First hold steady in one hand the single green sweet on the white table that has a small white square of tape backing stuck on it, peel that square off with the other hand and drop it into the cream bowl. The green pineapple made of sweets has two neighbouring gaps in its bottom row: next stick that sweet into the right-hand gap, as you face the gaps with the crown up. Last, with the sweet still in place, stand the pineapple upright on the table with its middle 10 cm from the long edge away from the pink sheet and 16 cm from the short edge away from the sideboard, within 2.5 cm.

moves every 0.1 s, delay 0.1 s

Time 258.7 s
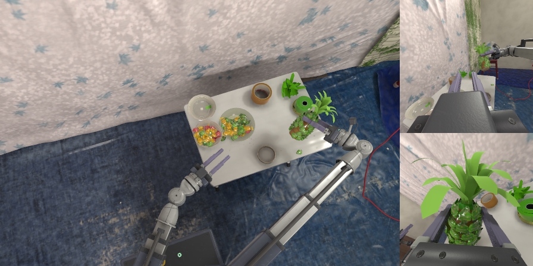C570 R611807380425517564553572544068e639796323 L526796337574500567567500426024e470796272

R499526500e500522500 L499527500e501522500
R500525500e500522500 L499526500500500499500e500522500
R500524500e500522500 L499525500e500522500
R499523499e500522500 L499524500e501522500
R499522499e500522500 L499523500e501522499
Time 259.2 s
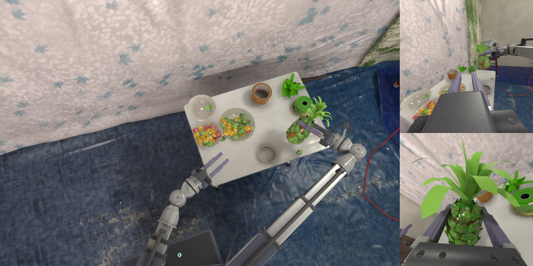C570 R611821380425519563554572543068e639809324 L526810337574502567567500426024e470809272

R499522500e500522500 L499523499e501522499
R500522500e501522500 L499523499e501522499
R500520500e501522500 L500521500e501522500
R499516500e501522500 L500516500e501522500
R499509500e500514500 L499509500e501514500
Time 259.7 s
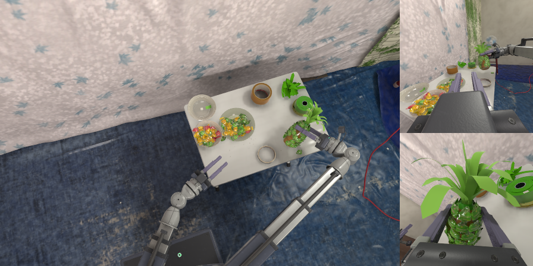C570 R611833380425518563554572544068e639821323 L526822337574501567567500426024e470821272

hold
hold
hold
hold
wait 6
R499498500504499497500
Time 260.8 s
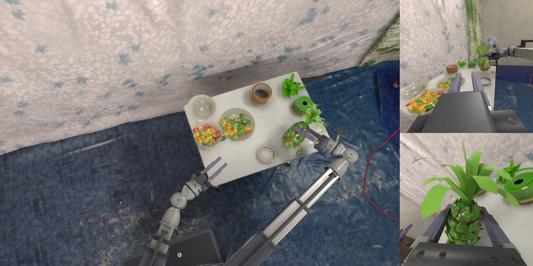C570 R611836380425517564553572544068e639825323 L526825337574500567567500426024e470825272

R499498500509498493500
R500498499513497489500
R500498499516497486500
R500498500518496485500
R499498500519496484500
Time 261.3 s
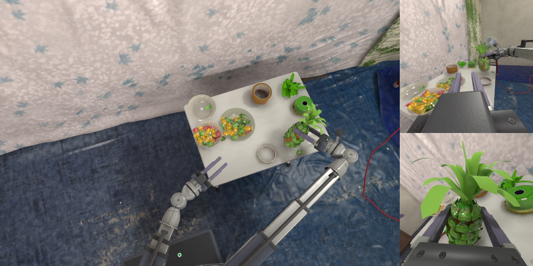C570 R611836380425517564561554558068e639825323 L526825337574500567567500426024e470825272

R499498500519496484500
R499498500518496485500
R500498500515496488500
R499498499512497490500
R499498499509498493500
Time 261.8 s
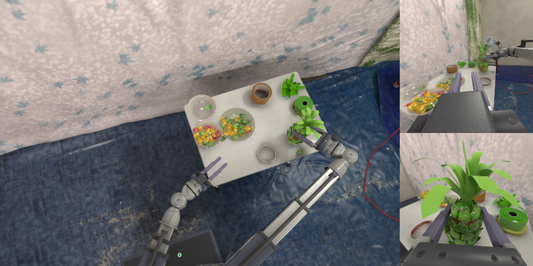C570 R611836380425517564566513574068e639825323 L526825337574500567567500426024e470825272

R499498500505499495500
R500498500502500498500
hold
R500498500500500500500
hold
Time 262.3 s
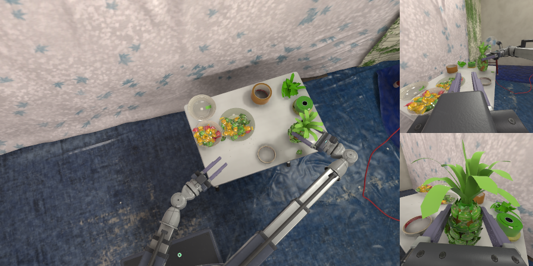C570 R611836380425517564565501576068e638825323 L526825337574500567567500426024e470825272

R499498500
hold
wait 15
R499500499 L500502500
R499505499e500507500 L500506500e501507500
R500508500e501510500 L499509500e501510499
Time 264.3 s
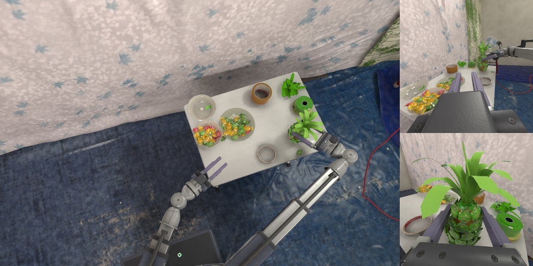C570 R610836380425517564565501576068e638825323 L526825337574500567567500426024e470825272

R500506500e501508501 L499506500e500508499
hold
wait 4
R499500500500500499512
hold
hold
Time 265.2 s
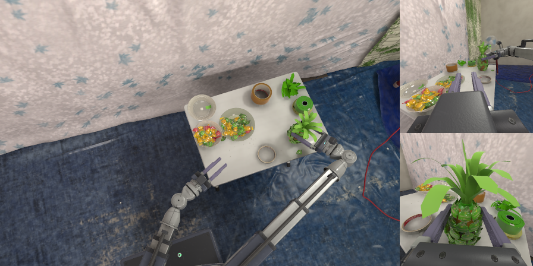C570 R611838380425516564565501576068e639828323 L526828337574500567567500426024e470828272

hold
R499499500
L499499499
hold
hold
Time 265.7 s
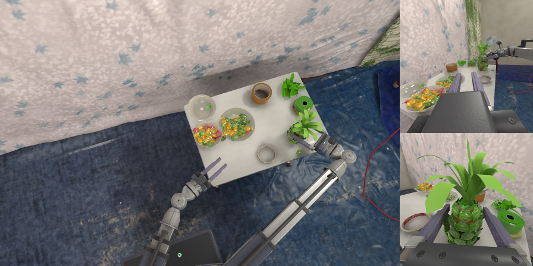C570 R611839380425517564565501576080e638828323 L526828337574500567567500426024e470828272

R504498496
R510498491
R518498484
R525498478
R530499474
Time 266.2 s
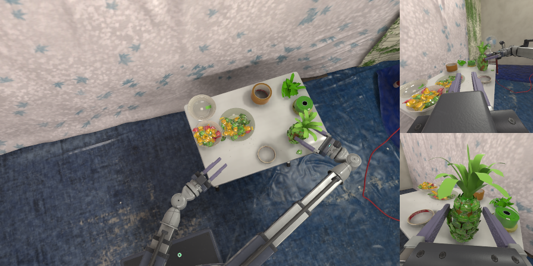C570 R617839375425517564565501576080e642828320 L526828337574500567567500426024e470828272

R533499472
R529498475
R522498481
R512498489
hold
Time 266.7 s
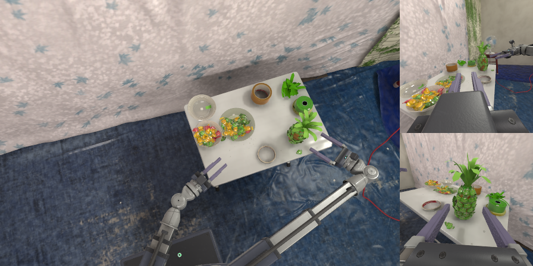C570 R631839362425517564565501576080e656828309 L526828337574500567567500426024e470828272

hold
hold
hold
hold
hold
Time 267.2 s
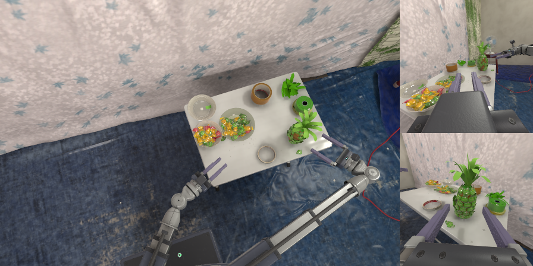C570 R632839362425517564565501576080e657828308 L526828337574500567567500426024e470828272

hold
hold
hold
hold
hold
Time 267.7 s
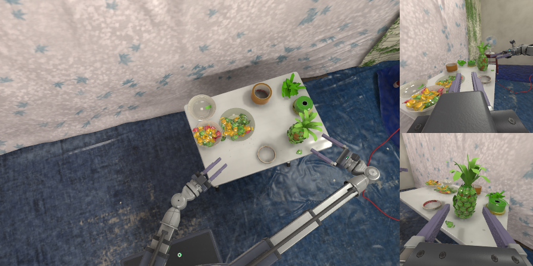C570 R632839362425517564565501576080e657828308 L526828337574500567567500426024e470828272

done
